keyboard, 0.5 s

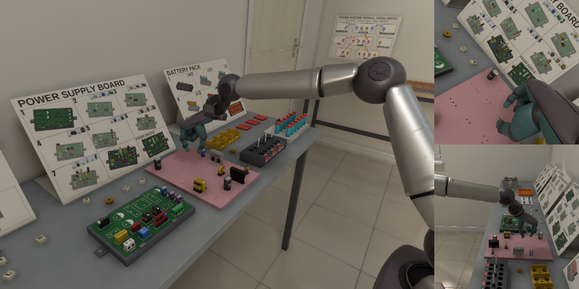R -70 393 746, 0 100 0, -94 0 33, 14, tips 15 27 124, 15 67 126, 7 44 74, -10 40 66, -21 40 60. Base. Camera 1251, 1 45 89, 100 -2 0

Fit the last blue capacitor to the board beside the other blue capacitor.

> d20 f16 w51 q13 x1
